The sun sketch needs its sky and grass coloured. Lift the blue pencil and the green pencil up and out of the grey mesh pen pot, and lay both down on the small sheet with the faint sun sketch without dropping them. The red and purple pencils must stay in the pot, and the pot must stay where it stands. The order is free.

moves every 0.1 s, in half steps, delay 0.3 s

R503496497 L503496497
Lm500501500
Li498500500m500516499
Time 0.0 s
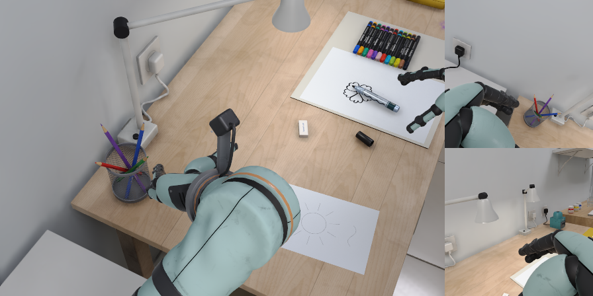C550 R576659403423563513507487599081t513490603i518589604m503590605e663675403 L492632353519548586590457504080t513510603i518411604m503411605e467652280

Li496500500m500537488
Li496500500m501547468
Li497500500m502535463
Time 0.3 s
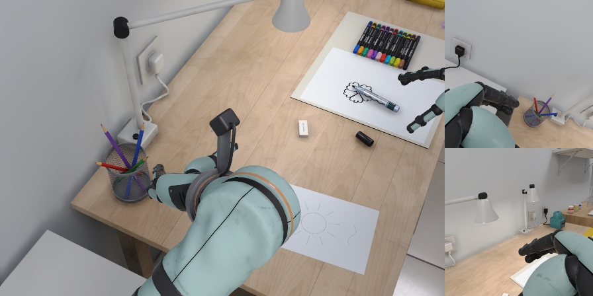C550 R576659403423563513507487599081t513490603i518589604m503590605e663675403 L492632353519548586590457504080t513510603i517411604m503415605e467652280

Lm501515473
hold
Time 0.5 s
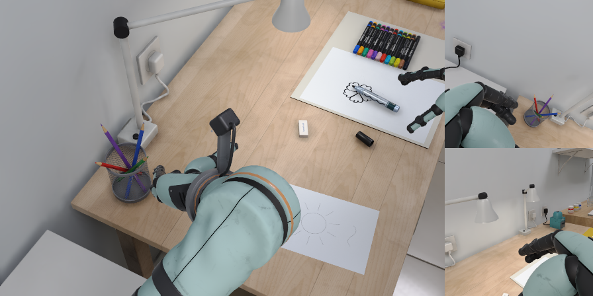C550 R576659403423563513507487599081t513490603i518589604m503590605e663675403 L492632353519548586590457504068t513510603i514411604m504448592e468652280

Lm500501494
hold
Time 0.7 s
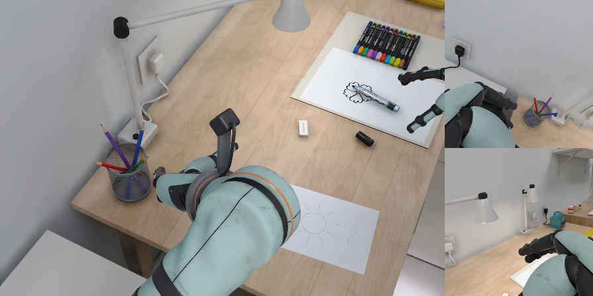C550 R576659403423563513507487599081t513490603i518589604m503590605e663675403 L492632353519548586590457504061t513510603i513411604m505463569e467652280

L502498499
L504504502499500496500
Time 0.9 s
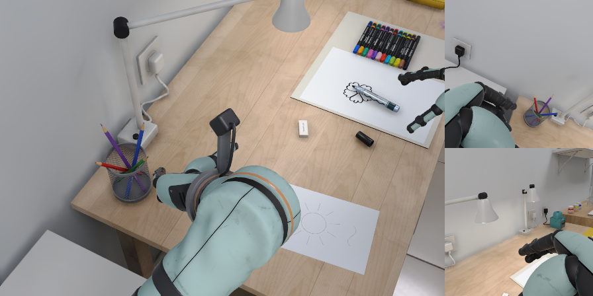C550 R576659403423563513507487599081t513490603i518589604m503590605e663675403 L492632353519548586590457504060t513511603i513411604m505463565e467652280

L509512508495502488500
L513520513491504479500e499500506
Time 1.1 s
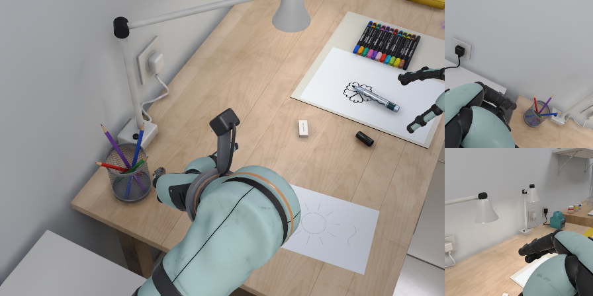C550 R576659403423563513507487599081t513490603i518589604m503590605e663675403 L492632353519548586590457504060t513511603i513411604m505464563e467652280

L517530517487504472500e501496502
L522538521484504462500e500500503
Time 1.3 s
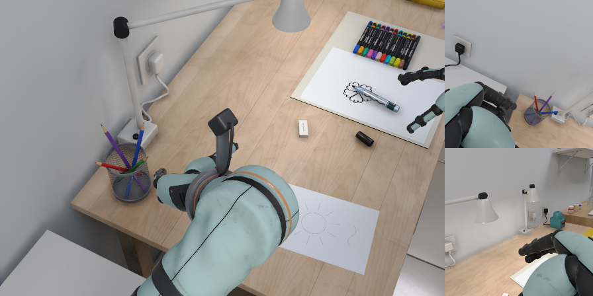C550 R576659403423563513507487599081t513490603i518589604m503590605e663675403 L493634354522548585588453504060t513511603i513411604m505464563e467653281

L526544522480502451500e498504507
L532548523477498441500e499504508
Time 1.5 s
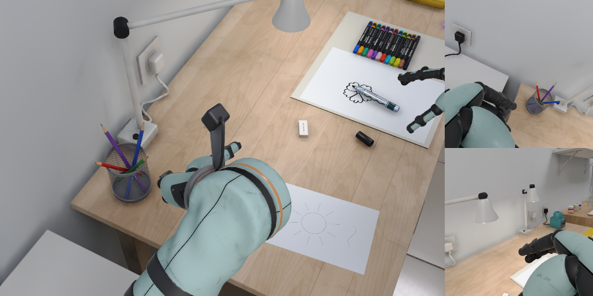C550 R576659403423563513507487599081t513490603i518589604m503590605e663675402 L494638356528550582583444505060t513511603i513411604m505464563e467652281

L539548522474494431500e498506507
L546548521469488422500e499506511
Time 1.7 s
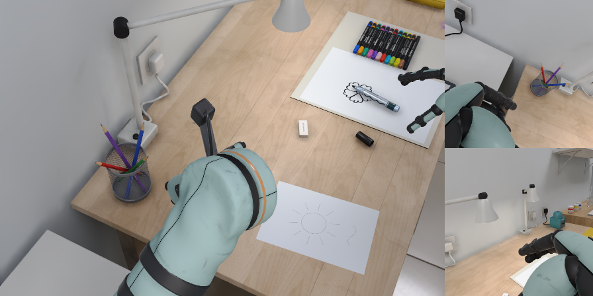C550 R576659403423563513507487599081t513490603i518589604m503590605e663675403 L497643359538550578571430510060t513511603i513411604m505464563e467653281

L548542520461480413500e496506511
L547534519455472405500e496506508
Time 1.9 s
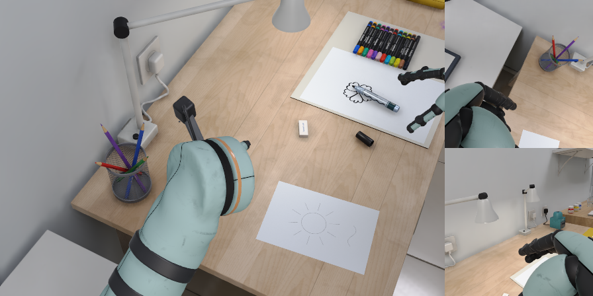C550 R576659403423563513507488599081t513490603i518589604m503590605e663675403 L502649362549546574550416519060t513511603i513411604m505464563e467653282

L542524522448464400500e498504507
L530514530440456396500e499504511
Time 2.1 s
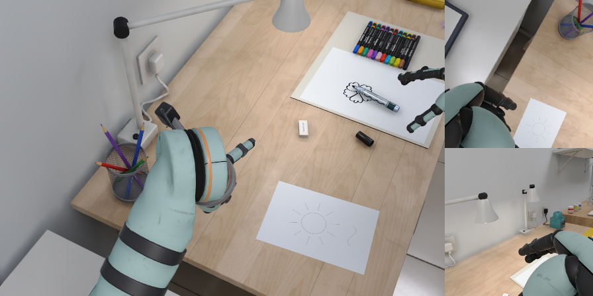C550 R576659403423563513507487599081t513490603i518589604m503590605e663675402 L507654364558539572519408535060t513511603i513411604m505464563e467654283

L516504538429448392500e498508507
L499500545424444392500e498510507
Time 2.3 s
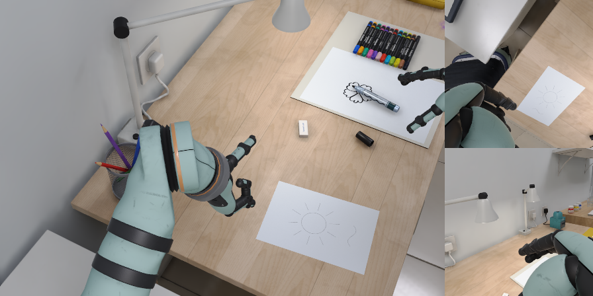C550 R576659403423563513507487599081t513490603i518589604m503590605e663675403 L512657367561531573479418553060t513511603i513411604m505464563e467654284

L478502555416440393500e499512511
L456510563414440392500e498512507
